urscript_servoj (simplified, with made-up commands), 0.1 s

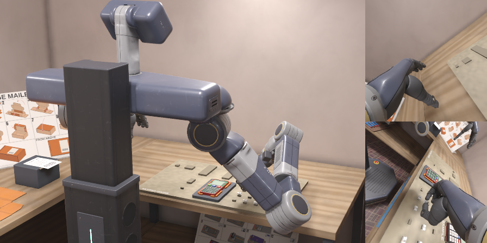R joints 76 46 -73 106 83 -97 -64, 373 -228 46, 3 -1 -100, 6 100 -1, 2, tips 18 34 106, 18 58 108, 6 44 69, -10 41 62, -21 39 56. L joints 7 25 8 128 9 -101 -9, 467 250 162, 26 0 -97, -97 0 -26, 96, tips 15 12 123, 21 -106 124, 4 -106 125, -13 -107 122, -28 -104 102. Torso joints 520. Base. Camera -1191 -782 760, 86 44 -28, 45 -89 -2
right: servoj([1.3223, 0.8040, -1.2784, 1.8415, 1.4432, -1.6931, -1.1113])
right: rq_move(250)
right: set_thumb([0.018, 0.034, 0.106])
right: set_index([0.018, 0.058, 0.108])
right: set_middle([0.006, 0.044, 0.069])
right: set_ring([-0.010, 0.041, 0.062])
right: set_little([-0.021, 0.039, 0.056])
left: servoj([0.1259, 0.4307, 0.1316, 2.2274, 0.1583, -1.7679, -0.1631])
left: rq_move(0)
left: set_thumb([0.015, 0.012, 0.123])
left: set_index([0.021, -0.106, 0.124])
left: set_middle([0.004, -0.106, 0.125])
left: set_ring([-0.013, -0.107, 0.122])
left: set_little([-0.028, -0.104, 0.102])
set_torso([0.520])
set_base([0.000, 0.000, 0.0000])

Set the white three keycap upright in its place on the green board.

right: servoj([1.1692, 0.8019, -1.3140, 1.9154, 1.3254, -1.5975, -0.9323])
right: rq_move(255)
right: set_thumb([0.018, 0.036, 0.105])
right: set_index([0.019, 0.056, 0.107])
right: set_middle([0.006, 0.044, 0.070])
left: servoj([0.1260, 0.4320, 0.1318, 2.2273, 0.1588, -1.7692, -0.1630])
set_base([0.000, 0.000, 0.0001])
